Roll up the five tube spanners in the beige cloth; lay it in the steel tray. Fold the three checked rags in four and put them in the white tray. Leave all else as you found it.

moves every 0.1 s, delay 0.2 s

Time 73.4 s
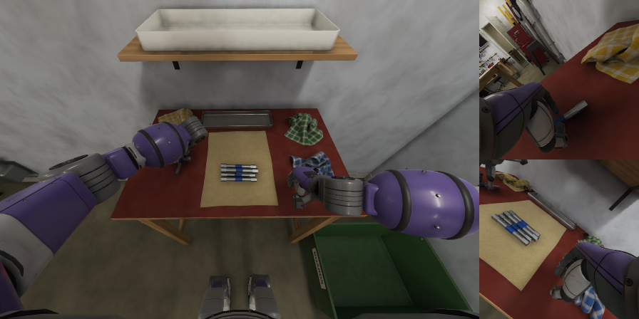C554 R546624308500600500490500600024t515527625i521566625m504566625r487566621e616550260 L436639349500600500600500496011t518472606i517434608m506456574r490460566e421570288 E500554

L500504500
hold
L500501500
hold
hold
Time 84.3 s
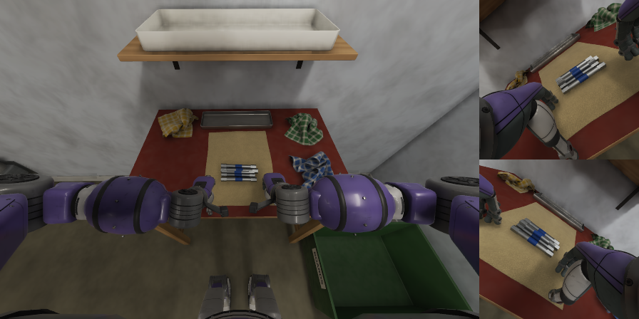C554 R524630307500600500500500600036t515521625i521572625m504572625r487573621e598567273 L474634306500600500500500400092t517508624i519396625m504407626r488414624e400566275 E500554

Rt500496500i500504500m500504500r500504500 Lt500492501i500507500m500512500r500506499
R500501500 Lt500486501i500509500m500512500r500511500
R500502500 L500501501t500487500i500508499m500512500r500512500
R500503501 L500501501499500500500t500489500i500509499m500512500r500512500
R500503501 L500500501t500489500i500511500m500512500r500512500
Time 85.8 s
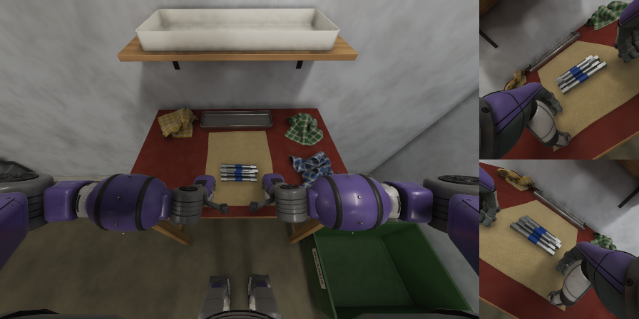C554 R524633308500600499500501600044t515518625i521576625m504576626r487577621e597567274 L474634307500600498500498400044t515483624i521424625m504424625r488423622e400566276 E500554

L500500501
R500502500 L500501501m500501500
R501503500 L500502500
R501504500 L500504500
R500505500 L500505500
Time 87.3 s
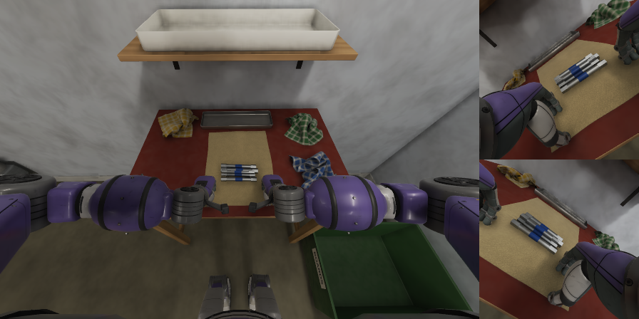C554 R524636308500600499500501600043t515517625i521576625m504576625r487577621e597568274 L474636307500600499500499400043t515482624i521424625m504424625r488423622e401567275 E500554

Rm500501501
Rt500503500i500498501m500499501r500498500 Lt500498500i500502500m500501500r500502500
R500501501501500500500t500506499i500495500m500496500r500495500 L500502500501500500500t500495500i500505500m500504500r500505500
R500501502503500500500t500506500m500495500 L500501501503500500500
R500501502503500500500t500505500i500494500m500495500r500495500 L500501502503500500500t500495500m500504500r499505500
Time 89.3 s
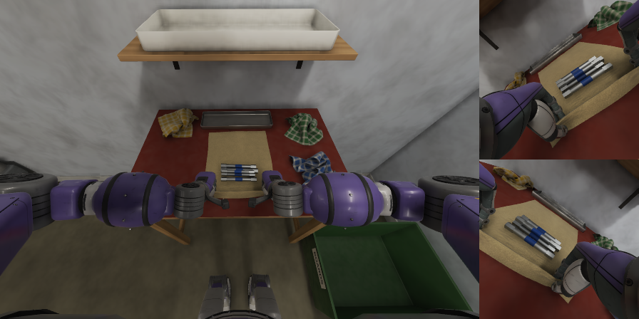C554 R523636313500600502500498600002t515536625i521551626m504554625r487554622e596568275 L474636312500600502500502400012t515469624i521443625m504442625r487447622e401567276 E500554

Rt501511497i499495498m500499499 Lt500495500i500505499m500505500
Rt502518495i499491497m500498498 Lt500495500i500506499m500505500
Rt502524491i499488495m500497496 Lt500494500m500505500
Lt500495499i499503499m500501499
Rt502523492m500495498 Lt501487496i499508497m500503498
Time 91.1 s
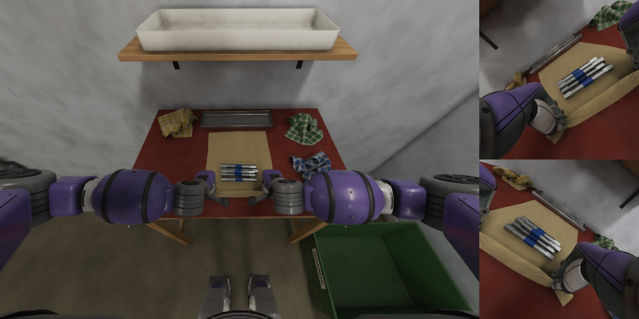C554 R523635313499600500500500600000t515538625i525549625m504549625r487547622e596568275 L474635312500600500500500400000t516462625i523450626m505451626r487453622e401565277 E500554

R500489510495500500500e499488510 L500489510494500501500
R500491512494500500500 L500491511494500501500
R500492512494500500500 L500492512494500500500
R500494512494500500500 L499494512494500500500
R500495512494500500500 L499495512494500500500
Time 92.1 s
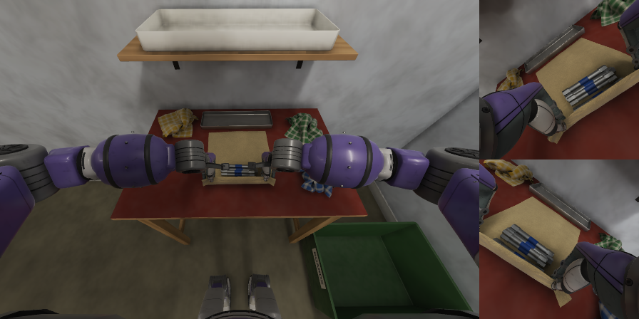C554 R523626324499598480500520598000t515538625i525549625m504549625r487547622e594559283 L474627323500598480500480402000t515462625i520449626m505451626r487453622e403557284 E500554

R500499513495500500500 L499499513494500500500e506493508
R500501513494500500500 L500500514495500500500e507494509
R500500513494500500500 L500500513495500500500e507495508
R500501511495500500500 L500501511495500500500
R500499509497500500500 L500500508497500500500
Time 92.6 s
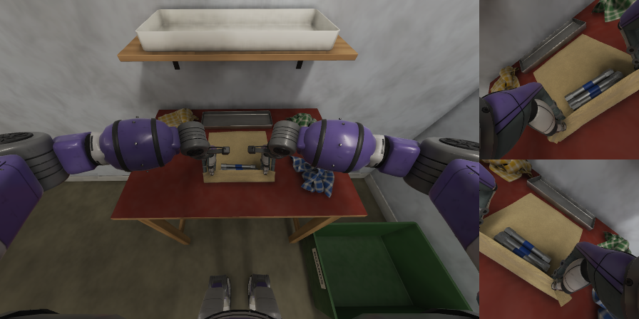C554 R523626330499595470500530595000t515538625i525549625m504549625r487547622e591557287 L474626329500595470500470405000t515462625i520449626m505451626r487453622e406554288 E500554

L500500504
hold
hold
hold
hold
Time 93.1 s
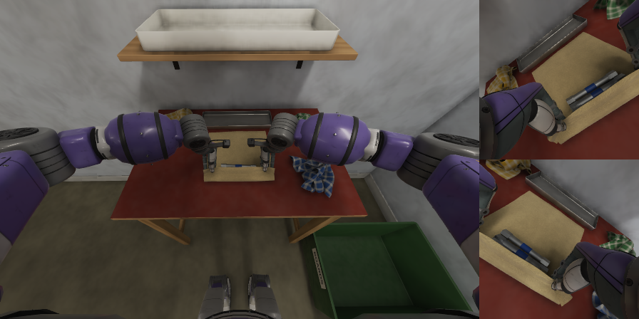C554 R523626333499594466500534594000t515538625i525549625m504549625r487547622e589557289 L474626332500594466500466406000t515462625i520449626m505451626r487453622e409554290 E500554

R501501502499500500500 L499501502499500499500
R501501505 L499501505498500500500
R500501508498500500500 L500501508497500500500
R500501510497500500500 L500501510497500500500
R500501511497500500500 L500502511497500500500
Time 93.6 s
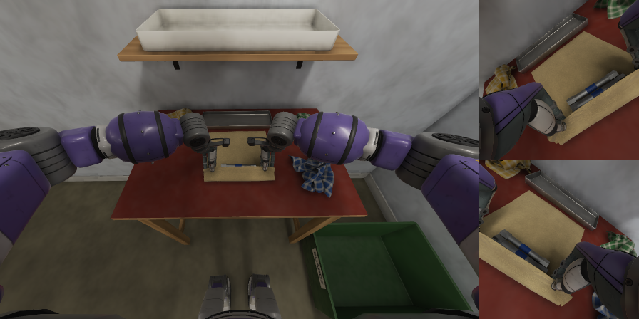C554 R523626334499594465500535594000t515538625i525549625m504549625r487547622e588557289 L474626333500594465500465406000t515462625i520449626m505451626r487453622e409554291 E500554

R500501512497500500500 L499502511497500500500
R500502512497500500500 L500502511497500500500
R500502511497500500500 L500502511497500500500
R500502511496500500500e491496507 L500503511497500500500
R500503511496500500500 L499503511497500500500
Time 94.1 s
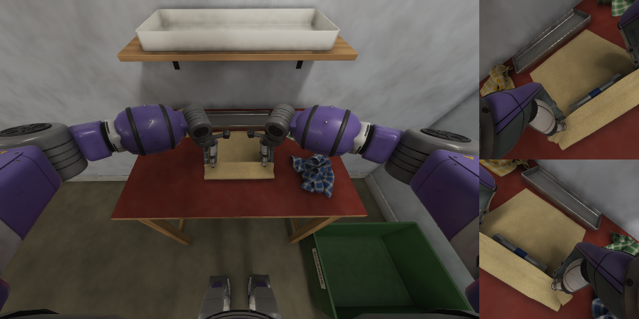C554 R523627340499591460500540591000t515538625i525549625m504549625r487547622e584557292 L474627339500591459500459409000t515462625i520449626m505451626r487453622e413554293 E500554

R500504511497500500500 L499503511496500500500
R500504510497500500500 L500503511496500500500
R500502508497500500500 L500503508497500500500
R501501506 L500502506
R500501504
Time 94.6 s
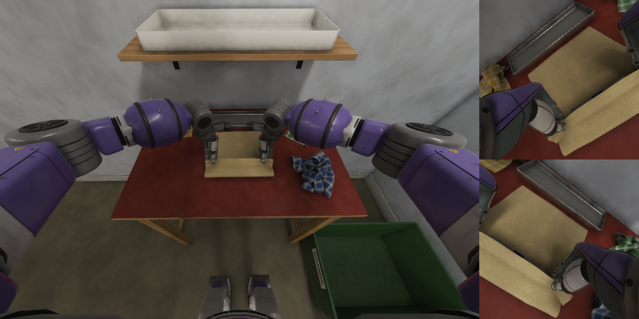C554 R523628344499589454500546589000t515538625i525549625m504549625r487547622e579556295 L474628343500589454500454411000t515462625i520449626m505451626r487453622e418554296 E500554

hold
hold
hold
hold
hold
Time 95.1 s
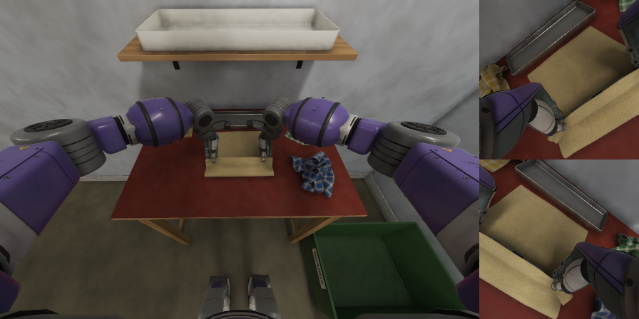C554 R523629346499588453500547588000t515538625i525549625m504549625r487547622e577556296 L474629345500588453500453412000t515462625i520449626m505451626r487453622e420555297 E500554

hold
hold
hold
R500501501 L500502501
R500503502 L500503502
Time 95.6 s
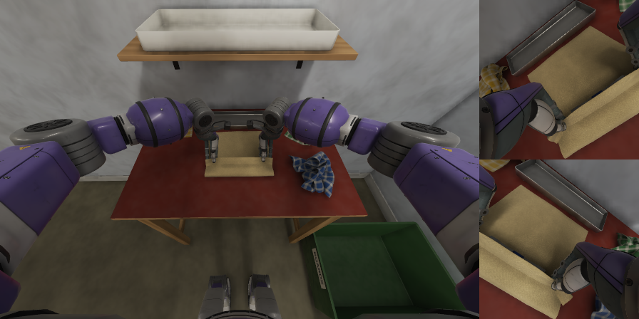C554 R523629346499588453500547588000t515538625i525549625m504549625r487547622e577556296 L474629345500588453500453412000t515462625i520449626m505451626r487453622e420555297 E500554

R500504502 L500504503
R500503502 L500504502
R500502501
L499501501
hold
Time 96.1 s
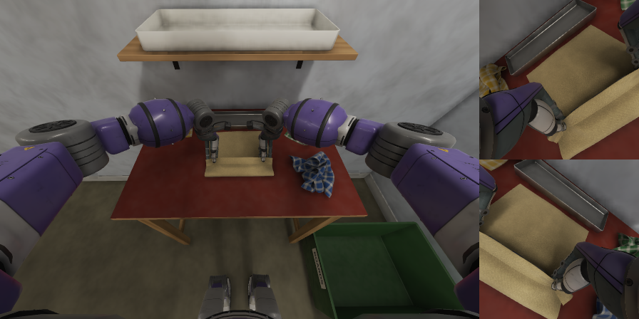C554 R523630347499588453500547588000t515538625i525549625m504549625r487547622e576557296 L474630346500588452500452412000t515462625i520449626m505451626r487453622e421555297 E500554

hold
hold
Rt502520492i495491496m500497498r500501500 Lt502482493i500512495m500504497r500498500
Rt501508496i497500499m500507500r500510501 Lt501494497i501501499m499494500r500491500
Rt500490499i498515501m500517501r499522501 Lt501510499i501485501m499483500r499480502
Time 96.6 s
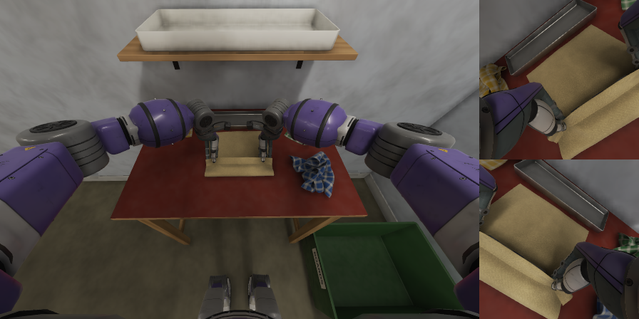C554 R523630347499588453500547588000t515538625i525549625m504549625r487547622e576557296 L474630346500588453500453412000t515462625i520449626m505451626r487453622e421555297 E500554

Rt501481500i500524501m501521501r500521500 Lt500519500i500483500m500479501r500473501
Rt502479500i499525500m500515500r501514499 Lt500521501i500477499m500484500r501481500
Rt500486500i499516499m500511500r501510499 Lt500513501i500486499m500489500r501490498
Rt500495500i499505499 Lt500504500i500493499
Rm500504500 Li500499500
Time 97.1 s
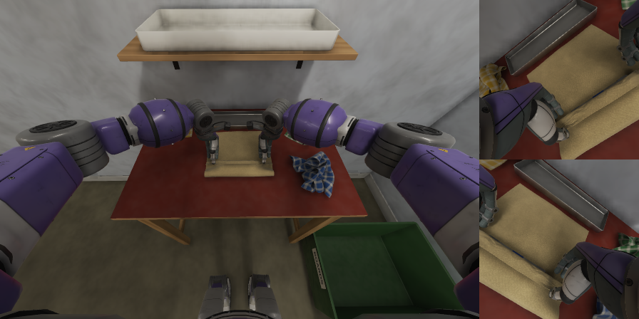C554 R524630347499588453500547588035t515521625i522572626m504570625r487569622e576557296 L474630346500588453500453412034t515479625i521429626m504430626r487427623e421555297 E500554

Rt500501500 Lr500499500
hold
hold
hold
hold
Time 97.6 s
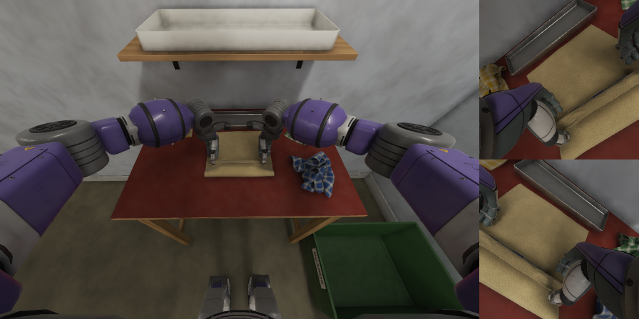C554 R523630347499588453500547588040t515519625i521574625m504574625r488575622e576557296 L474630346500588453500453412040t515481624i521425625m504426626r488425622e421555297 E500554

hold
hold
hold
hold
hold
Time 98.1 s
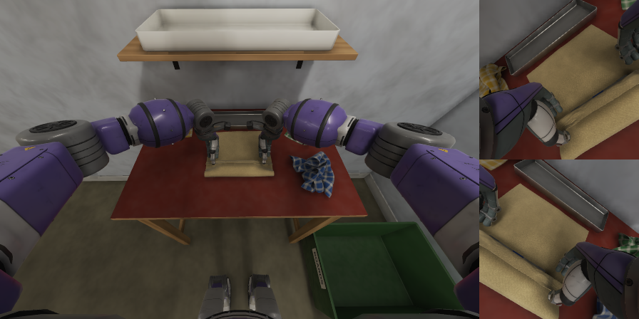C554 R523630347499588453500547588040t515519625i521574625m504574625r488575622e576557296 L474630346500588453500453412040t515481624i521425625m504426626r488425622e421555297 E500554

hold
hold
hold
hold
hold
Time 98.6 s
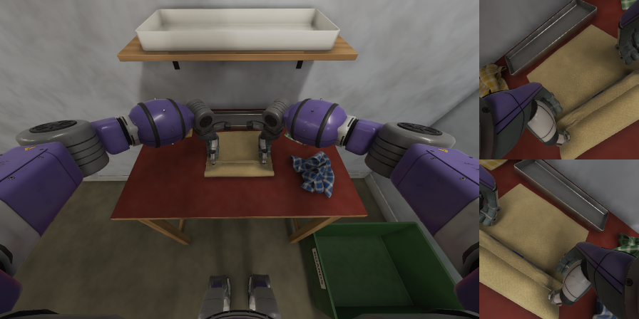C554 R523630347499588453500547588040t515519625i521574625m504574625r488575622e576557296 L474630346500588453500453412040t515481624i521425625m504426626r488425622e421555297 E500554

hold
hold
hold
hold
hold
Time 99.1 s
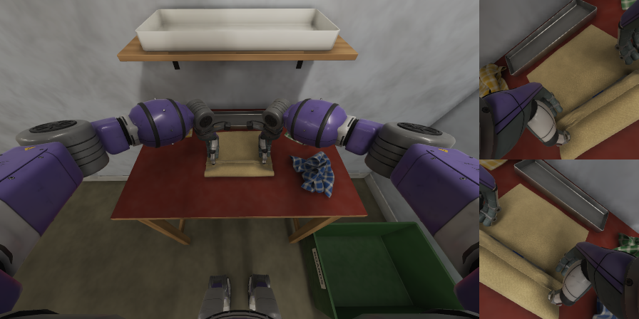C554 R523630347499588453500547588040t515519625i521574625m504574625r488575622e576557296 L474630346500588453500453412040t515481624i521425625m504426626r488425622e421555297 E500554

hold
hold
hold
hold
hold
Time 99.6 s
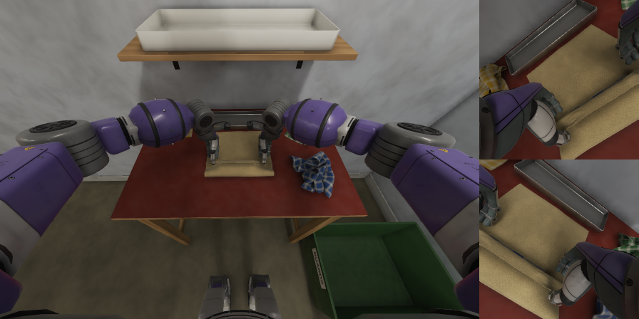C554 R523630347499588453500547588040t515519625i521574625m504574625r488575622e576557296 L474630346500588453500453412040t515481624i521425625m504426626r488425622e421555297 E500554

hold
hold
hold
hold
hold
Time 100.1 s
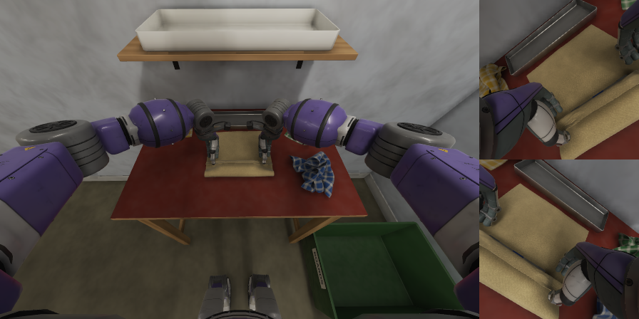C554 R523630347499588453500547588040t515519625i521574625m504574625r488575622e576557296 L474630346500588453500453412040t515481624i521425625m504426626r488425622e421555297 E500554

hold
hold
hold
hold
hold
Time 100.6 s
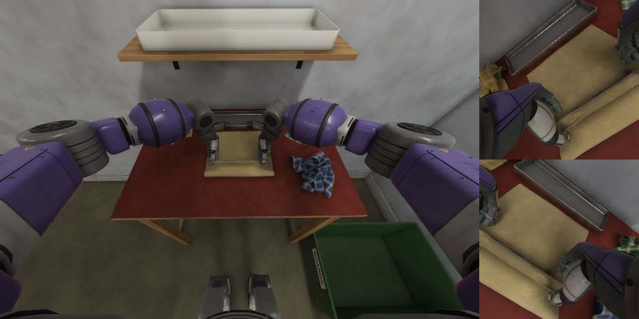C554 R523630347499588453500547588040t515519625i521574625m504574625r488575622e576557296 L474630346500588453500453412040t515481624i521425625m504426626r488425622e421555297 E500554

hold
hold
hold
hold
hold
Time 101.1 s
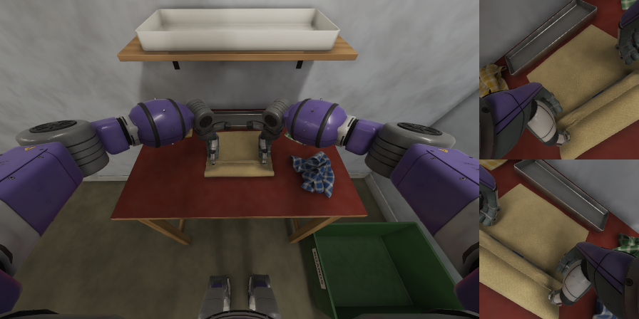C554 R523630347499588453500547588040t515519625i521574625m504574625r488575622e576557296 L474630346500588453500453412040t515481624i521425625m504426626r488425622e421555297 E500554

hold
hold
hold
hold
hold
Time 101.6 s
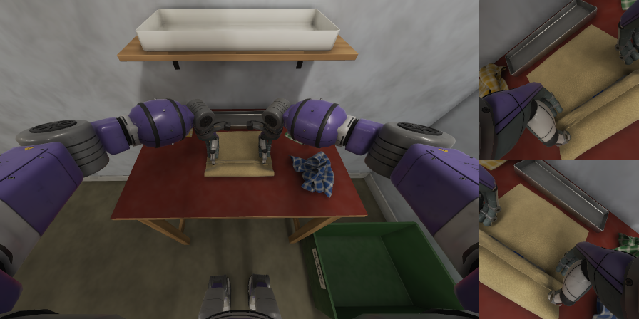C554 R523630347499588453500547588040t515519625i521574625m504574625r488575622e576557296 L474630346500588453500453412040t515481624i521425625m504426626r488425622e421555297 E500554

hold
hold
hold
hold
hold
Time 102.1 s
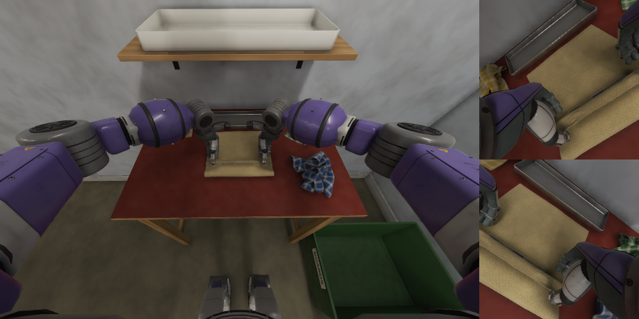C554 R523630347499588453500547588040t515519625i521574625m504574625r488575622e576557296 L474630346500588453500453412040t515481624i521425625m504426626r488425622e421555297 E500554

hold
hold
hold
hold
hold
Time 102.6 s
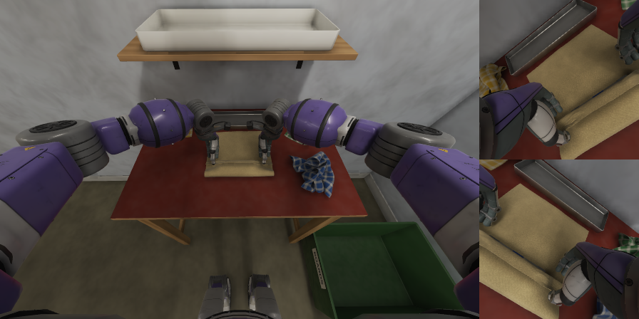C554 R523630347499588453500547588040t515519625i521574625m504574625r488575622e576557296 L474630346500588453500453412040t515481624i521425625m504426626r488425622e421555297 E500554

hold
hold
hold
R498498499501500501500t500498500i500503500m500502500r500503500 L503498498501501499500t500503500i500498500m500497500r500497500
R495495497502499503500t500492500i500508500m500508500r500508500 L506495497502501497500t500508500i500492500m500492500r500492500
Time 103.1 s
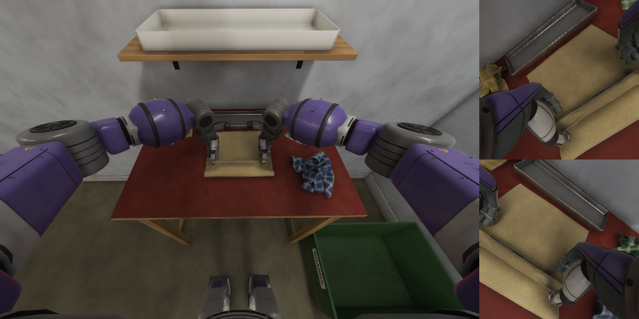C554 R523630347499588453500547588040t515519625i521574625m504574625r488575622e576557296 L474630346500588453500453412040t515481624i521425625m504426626r488425622e421555297 E500554

R491492495504498505500t500486500i500513500m500513500r500514500 L508492496504501495500t500513500i500487500m500486500r500487500
R489491493505498506500t500483500i500516500m500517500r500517500 L510490495505502493500t500517500i500483500m500483500r500484500
R488490493506498507500t500482500i500517500m500518500r500518500 L512490494506502493500t500518500i500483500m500482500r500483500
R487490492506498508500t500483499i500517500m500517500r500513500 L513490494506502493500t500518499i500486500m500483499r500483500e489497495
R487490493506498508500t500488499r500510500 L512490494506502493500r500488500
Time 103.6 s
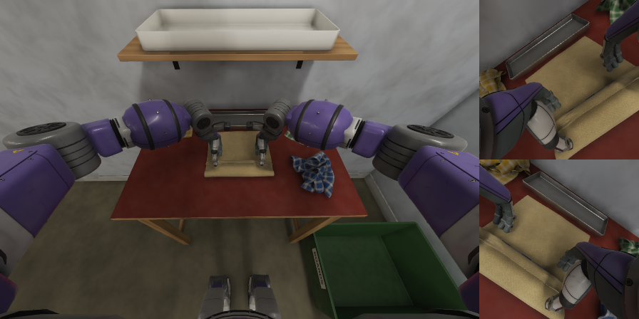C554 R519627345494591458495541591071t515504625i521590626m504590626r487591622e579557295 L478627344506591458494458409071t515495625i521410626m504410626r488410622e417555295 E500554

R488490493506498507500i500506499r500506500 L512489494506502493500i500494499
R489492492506498506500 L510492493506502493500
R491494490506498506500m500501500 L509494491506502494500
R494498488507499504500 L505498488507501497500
R498501486509500501500 L502501485509501499500
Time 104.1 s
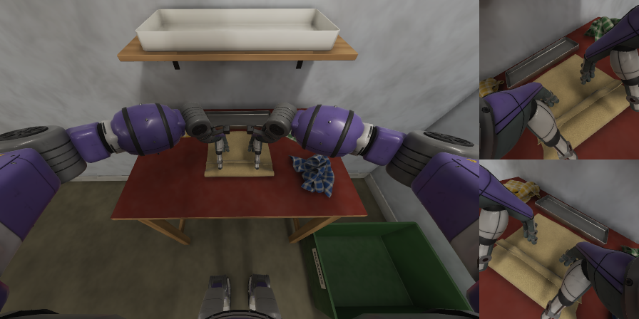C554 R513622341484594469487530595096t515490624i521604624m504604626r487604622e585558291 L484622341516593468486470406096t515510624i521396625m504396625r487395622e412555292 E500554

R499504483509500500500 L500504484510500499500
R500504483509500500500 L500505483509500499500
R500505483509500500500e510506488 L500505483509500500500
R501505484510500500500e509506488 L500504484509500501500
R500505484510499500500 L501505484509500500500
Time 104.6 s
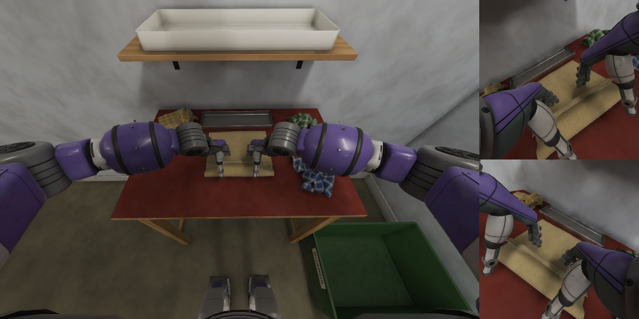C554 R512623334482597484486514598096t515489624i521604625m504604626r487604622e591561285 L485624334518597483485486402096t515510624i521396625m504396625r487395622e406558286 E500554

R500505483509500500500 L501505483510500500500
R500504483509500500500 L500505483510500500500
R500505483509500500500 L500505484510500500500
R500508486509500500500 L500507486509500500500e496509489
R500510489508500500500 L500509488508500500500
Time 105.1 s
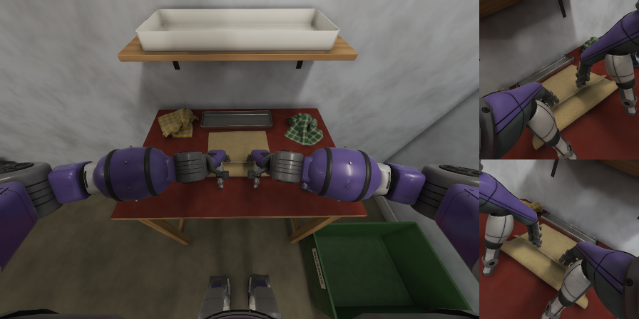C554 R512626326482598501485496599096t515489624i521604625m504604626r487604622e595565278 L485626326518598501485504401096t515510624i521396625m504396625r487395622e402564279 E500554

R500511493506500500500 L500511493506500500500
R500511498504500500500 L500512498504500500500
R500508502502500500500 L500508502
R500503505 L500503505
R500500507 L500500508
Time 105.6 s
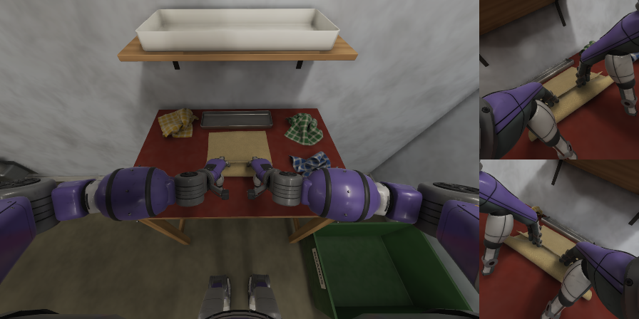C554 R512631323482598512486485598096t515489624i521604625m504604626r487604622e596571272 L485631323518598512485515402096t515510624i521396625m504396625r487395622e401568274 E500554

R500500509 L500500510
R500500510 L500500510
R500500511e498496506 L500500510
R500501511e498496507 L500501510
R500502510499500500500 L500502510499500500500
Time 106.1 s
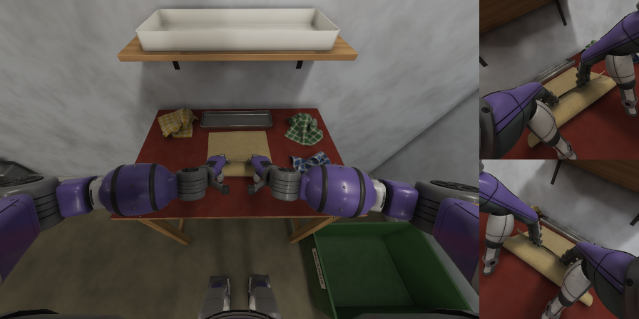C554 R512631327482598512485485598096t515489624i521604625m504604626r487604622e595571273 L485631327518598512485515402096t515510624i521396625m504396625r488395622e402568275 E500554

R500503510498500500500 L500503510498500500500
R500502510 L500502511498500500500
R500503510498500500500 L500503510498500500500
R500504509497500500500 L500504509497500500500
R500504508496500500500 L500504508497500500500
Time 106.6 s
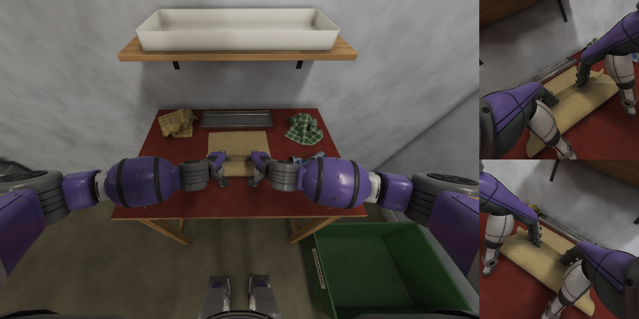C554 R512632332482598510485487598096t515489624i521604625m504604626r487604622e593570276 L485632332518598510485512402096t515510624i521396625m504396625r488395622e404568278 E500554

R500504507496500500500 L500504507497500500500
R500504505497500500500 L500504505496500500500
R500503504497500500500 L500503504496500500500
R500503503497500500500 L500502503497500500500e502494506
R500502503496500500500 L500502503497500500500
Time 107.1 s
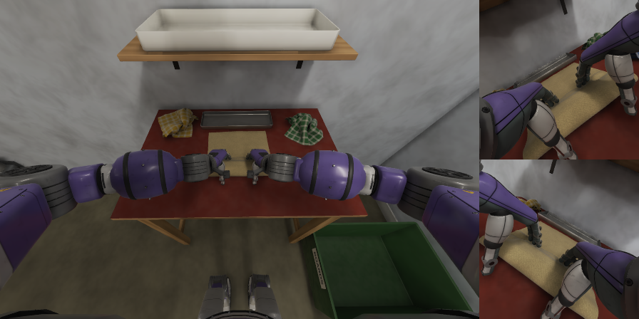C554 R512634335482598504485493599096t515489624i521604625m504604626r487604622e591569279 L485634335518598503485506401096t515510624i521396625m504396625r488395622e406567280 E500554

R500502502 L499502502497500500500
R500502501498500500500 L500502501497500500500
hold
hold
hold
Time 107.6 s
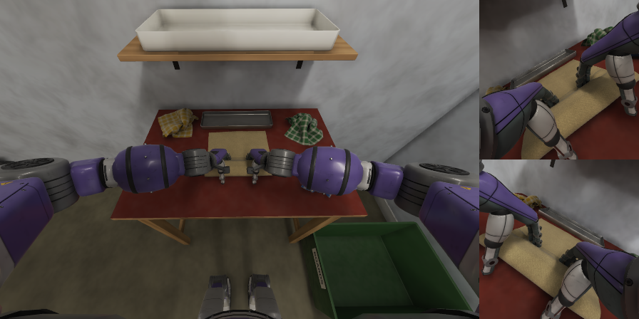C554 R512635336482598499485498599096t515489624i521604625m504604626r487604622e590568281 L485635336518598499485501401096t515510624i521396625m504396625r488395622e407565283 E500554

hold
R500500501t500505501i500495501m500499500r500499500 L500500501t500496501i500504501m500503501r500501500
R500500502t500510501i500489501m500493500r500493500 L500500502t500490501i500510501m500509501r500507500
R500500503499500500500t500514501i500486501m500489500r500489500 L500500502t500486500i500514500m500513500r500511500
Rt500512500i500488500m500489500r500489500 L500501502t500489500i500511500m500511500r500511500
R500501502t500510500i500488500m500489500r500489500 L500501502t500490500i500511500m500511500r500511500
R500501502t500510500i500488500m500488500r500489500 L500500502t500488500i500512500m500512500r500511500
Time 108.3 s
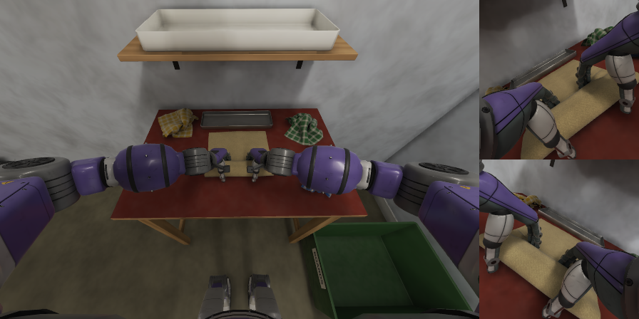C554 R512635337482598499485499599083t515499625i521595625m504598626r487598622e590568281 L485635337518598498485501401082t515501625i521405626m504404626r488402622e407565283 E500554

R500500502t500512500i500488500m500488500r500489500 L499500502499500500500t500487500i500512500m500512500r500511500
R500501502i499490500m500488500r500490500 L499501503t500494500i500506500m500506500
Rt500503500i499499500m500500499r500495500 Lt500496500m500501500r500507500
Rt500507499i499496499m500499499r500495500 Lt500492499i500504499m500503499r500506500
Rt500508499i500495500m500499500
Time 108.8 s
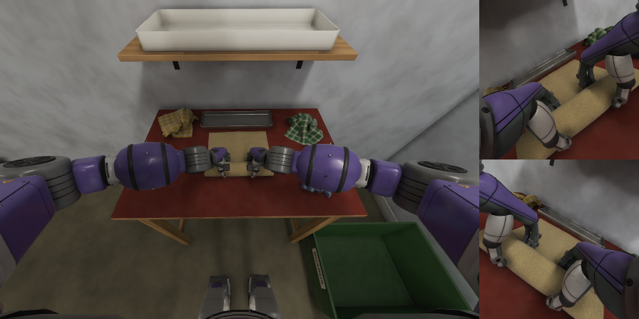C554 R512635338482598498485499599053t515513625i521580625m504582626r488581622e589567282 L485636338518598497485500401053t515487625i521420626m504419626r488418622e408565284 E500554

Rm500497500 Lt500491499i500505499r500504499
Rt500508499i500494500m500497500r500497500 L500500500i500506500m500503500r500504499
Ri500493499m500497500r500497500
Lt500492499
Rt500508499m500497500r500497499 Lm500503500r500502500
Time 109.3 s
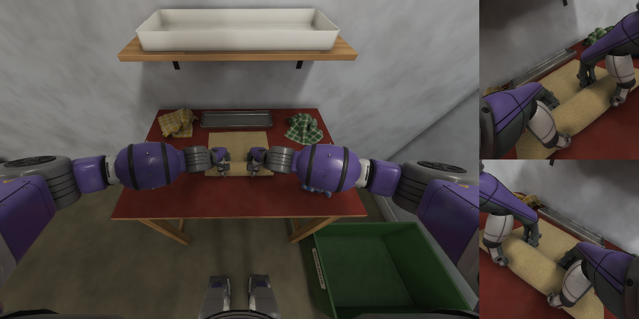C554 R512635338482598498485499599050t515515624i521580626m504580625r488577622e589567282 L485636338518598497485500401050t515485624i521420625m504421625r488424621e408565284 E500554

Lt500491499
Lm500504499r500503500
Rt500509499
R500500500r500498500 Li500506499
Lm500503500
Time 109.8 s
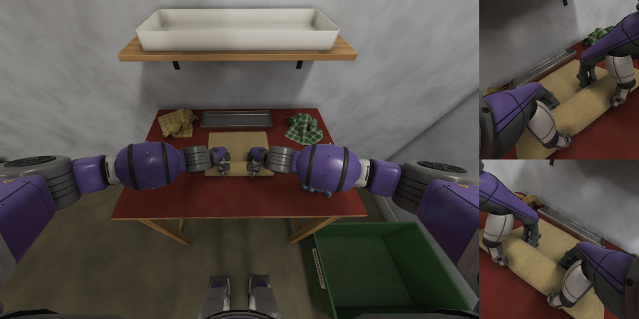C554 R512636338482598498485499599049t515515624i521580625m504579625r487575621e589567282 L485635338518598497485500401049t515485624i521421625m504422625r488425622e408564284 E500554

hold
hold
Ri500493499
hold
hold
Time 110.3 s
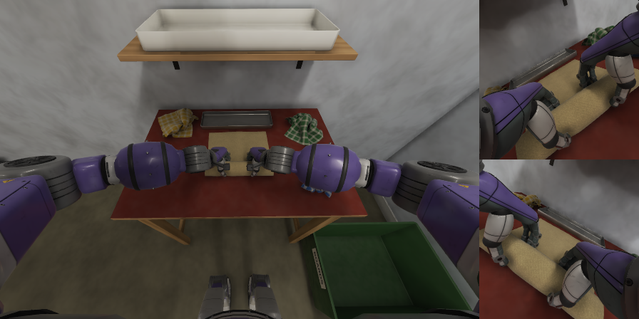C554 R512635338482598498485499599049t515515624i521579625m504579625r487575622e589567282 L485635338518598497485500401049t515485624i521421625m504422625r488426622e408564284 E500554

hold
hold
hold
hold
hold
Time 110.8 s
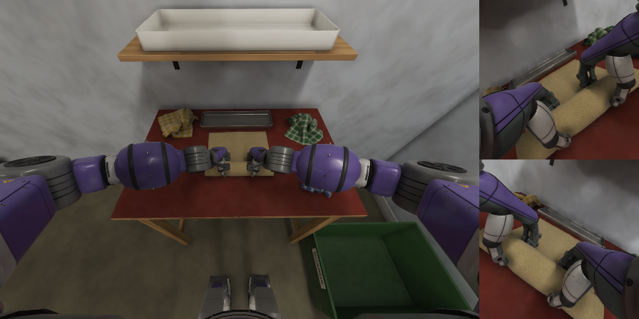C554 R512635338482598498485499599049t515515624i521579625m504579625r487575622e589567282 L485635338518598497485500401048t515485624i521421625m504422625r488426622e408564284 E500554

hold
hold
hold
R500499501494500500500r500498500 L500499501495500500500
R500497502489500500500 L500497502490500500500
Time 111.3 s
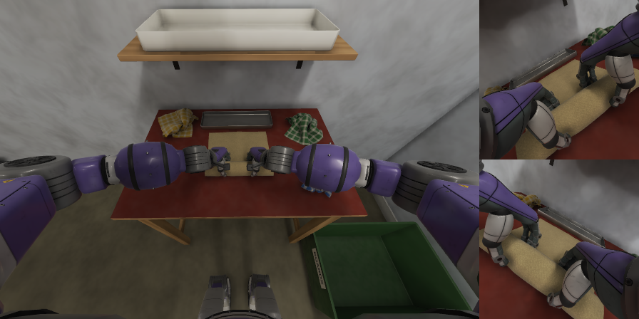C554 R512635338482598498485499599049t515515624i521579625m504579625r487575622e589567282 L485635338518598497485500401048t515485624i521421625m504423625r488426622e408564284 E500554

R500496503487500500500t500509499m500498500 L500497503487500500500
R501497503487500500500e494486514 L500497503487500500500t500491499i500506500m500503499r500502500
R500497503486500500500t500509499i499493500m500498500 L500497503486500500500
R500497503487500500500r500498500 L499497503487500500500t500491499
R500497503487500500500m500497500 L500497503487500500500m500503500r500502500
